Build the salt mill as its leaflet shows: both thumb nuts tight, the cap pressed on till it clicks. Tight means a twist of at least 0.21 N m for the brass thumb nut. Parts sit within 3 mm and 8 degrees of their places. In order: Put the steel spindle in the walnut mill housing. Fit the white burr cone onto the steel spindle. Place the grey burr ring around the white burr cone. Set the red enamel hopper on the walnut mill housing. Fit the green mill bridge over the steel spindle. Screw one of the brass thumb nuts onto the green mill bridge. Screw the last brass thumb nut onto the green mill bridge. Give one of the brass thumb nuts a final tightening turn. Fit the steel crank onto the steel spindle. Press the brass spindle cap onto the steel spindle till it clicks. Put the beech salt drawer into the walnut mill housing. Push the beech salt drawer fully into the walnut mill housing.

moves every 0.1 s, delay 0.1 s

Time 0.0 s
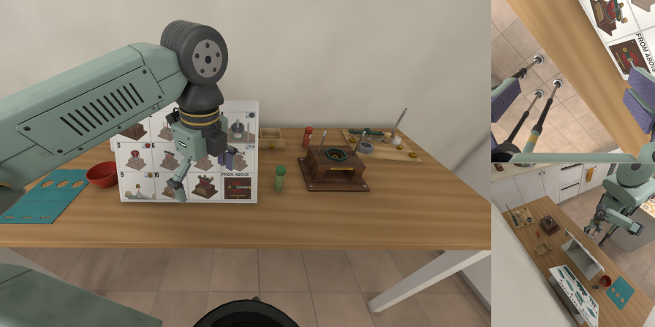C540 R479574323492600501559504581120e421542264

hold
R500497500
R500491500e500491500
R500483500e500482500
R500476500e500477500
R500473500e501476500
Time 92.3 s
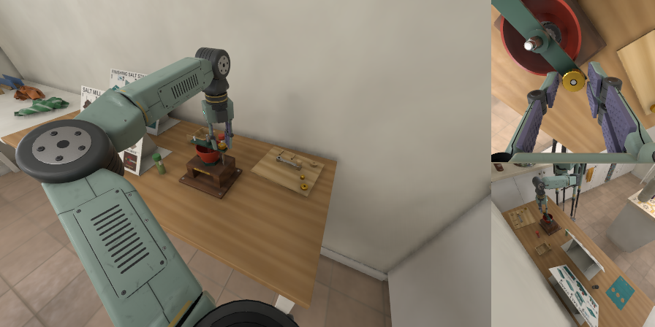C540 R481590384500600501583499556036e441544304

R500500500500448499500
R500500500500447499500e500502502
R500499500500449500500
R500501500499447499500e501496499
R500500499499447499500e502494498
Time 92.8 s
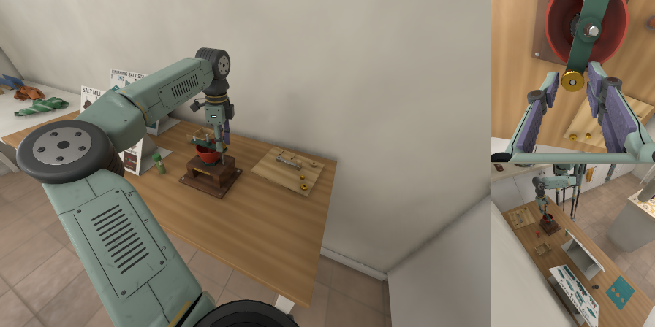C540 R481590384500600501500499600036e441544303

R500500500500452499500e499502501
R500500500500470500500
R500500500500489500500
R500500500500498500500
R500500500500500500464
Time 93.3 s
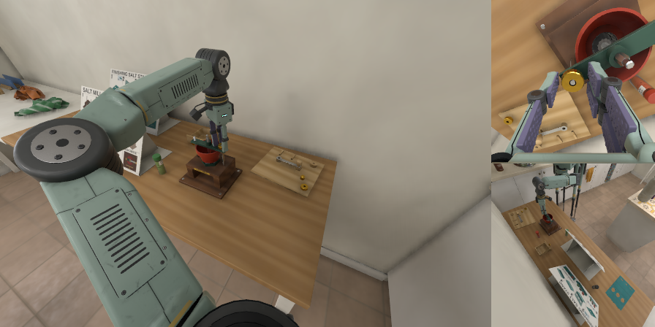C540 R481590384501600501446499584036e440544303

hold
hold
hold
hold
hold
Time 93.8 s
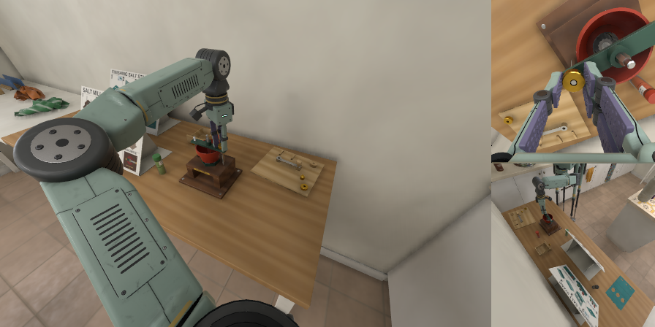C540 R481591384501600501446499584026e440544303

R499499501500503500500
R499499501500522500500
R499499501500542500500
R499499501501550501500
R500499501501553501500e497514505
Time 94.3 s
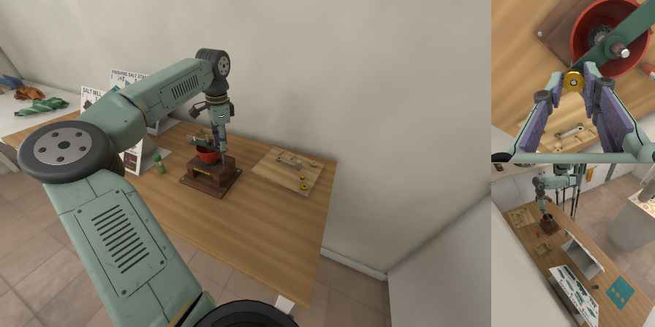C540 R481591384501600500484500599026e440547305

R500499501501553501500
R500499501501552500500
R500499501501553500500
R500499500501552500500
R500499500501553500500
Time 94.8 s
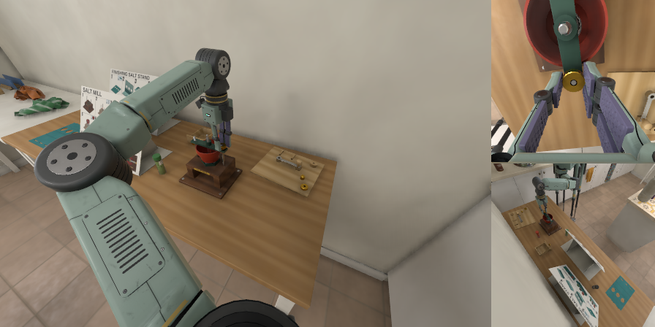C540 R481591384500600500573499568026e439553307

R500499500501553500500
R500499500501553500500e499503500
R500499500501552501500e500496498
R500499500501551501500
R500499500500553501500
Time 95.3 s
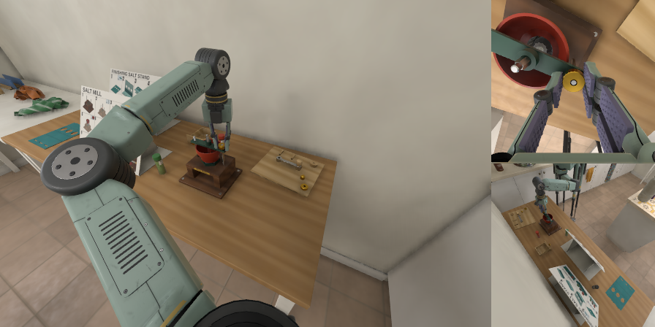C540 R481590384500600501597500477026e438554307

R500499500500552501500e501499500
R500499499500553501500e501494498
R499499499500552501500
R499499499500553501500
R499499499500553501500e500496498
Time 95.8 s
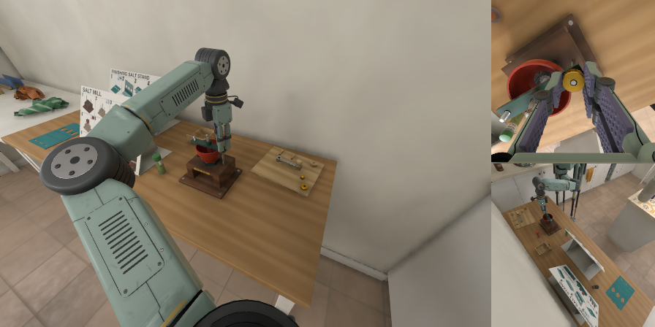C540 R481590384501600501535500406025e438555308

R499499500501551501500
R499499500501553501500
R499499500501553501500
R499499500501552501500e500494497
R499499500501552501500
